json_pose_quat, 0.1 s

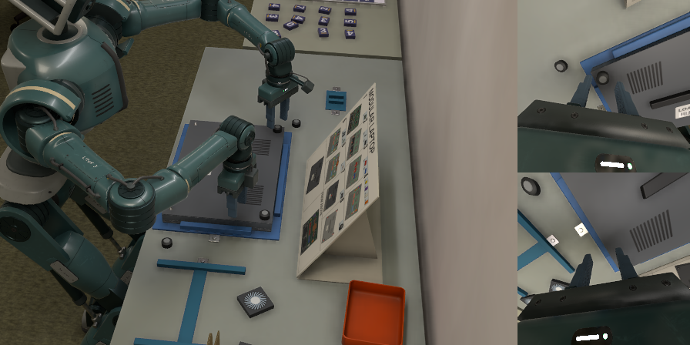R 455 -164 80, 0 0 -100, 27 96 0, 42. L 509 201 69, 0 0 -100, -58 -82 0, 42. Base. Camera 640 -1397 1220, -9 76 -64, 99 13 2
{"right": {"position": [0.455, -0.164, 0.080], "rotation": [0.001, -0.137, -0.991, -0.002], "gripper": 0.042}, "left": {"position": [0.509, 0.201, 0.069], "rotation": [0.001, -0.953, 0.302, -0.002], "gripper": 0.042}, "base": [0.000, 0.000, 0.000]}

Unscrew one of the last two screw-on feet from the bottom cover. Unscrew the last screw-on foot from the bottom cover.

{"right": {"position": [0.481, -0.153, 0.080], "rotation": [-0.004, -0.360, -0.933, -0.003]}, "left": {"rotation": [0.001, -0.954, 0.301, -0.002]}}
